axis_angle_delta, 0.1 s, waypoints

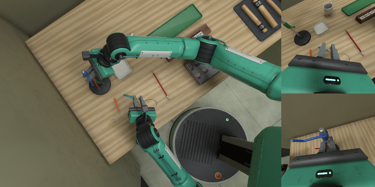R 797 -213 217, 57 51 -64, 67 -74 0, 10. L 586 -178 100, 35 -70 -63, -94 -22 -28, 19. Camera 552 -111 1014, 3 -10 -99, -98 -21 -1

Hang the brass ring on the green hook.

right position: 0.0 0.0 0.0; rotation: 0.71 -0.24 -0.67 0.2; gripper: 0.1
left position: 2.7 0.3 1.2; rotation: -0.37 -0.88 0.30 8.2; gripper: 1.6
